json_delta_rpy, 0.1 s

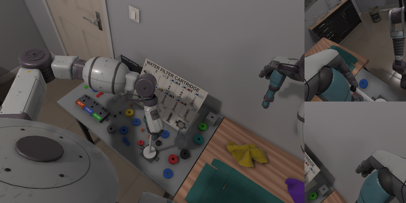R 616 -437 566, 0 0 -100, 100 0 0, 119, tips 21 -14 152, 30 130 154, 6 130 155. L 467 -75 250, 1 2 -100, 69 72 2, 8, tips 23 -38 153, 24 -77 155, 9 -56 79. Base. Camera 69 -169 1063, 57 15 -81, 31 -95 4

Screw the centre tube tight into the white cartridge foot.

{"left": {"position": {"x": -0.3, "y": 0.3, "z": -0.1}, "rotation": {"roll": 0.0, "pitch": 0.0, "yaw": 8.6}, "index": {"index_x": -0.1, "index_y": -1.0, "index_z": -0.1}, "middle": {"middle_x": 0.0, "middle_y": 1.1, "middle_z": 4.7}}}
